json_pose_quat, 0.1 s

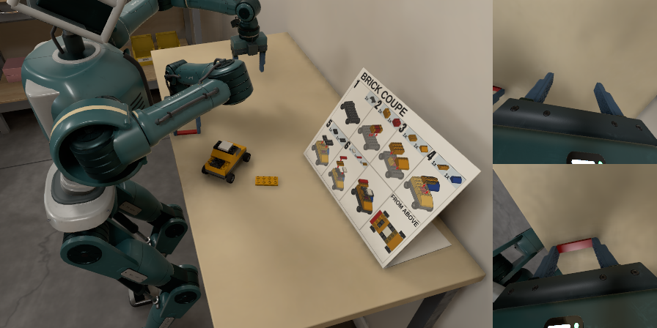R 254 144 874, 0 0 -100, 99 -16 0, 63. L 502 282 972, 1 1 -100, 100 2 1, 78. Base. Camera 163 -866 1661, 20 70 -69, 96 -28 -1
{"right": {"position": [0.254, 0.144, 0.874], "rotation": [0.002, -0.760, -0.650, -0.001], "gripper": 0.063}, "left": {"position": [0.502, 0.282, 0.972], "rotation": [0.001, -0.699, -0.715, -0.006], "gripper": 0.078}, "base": [0.000, 0.000, 0.000]}

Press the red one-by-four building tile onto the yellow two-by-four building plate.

{"right": {"gripper": 0.054}, "left": {"position": [0.503, 0.282, 0.972]}}
